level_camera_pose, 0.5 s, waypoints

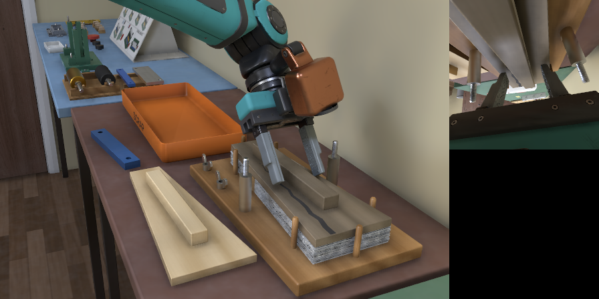R 104 315 642, 26 77 -58, 91 0 42, 57. Camera 389, 0 40 92, 100 0 0
R526579411526577442591500542057

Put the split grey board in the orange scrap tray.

R526578411527577442591500542000
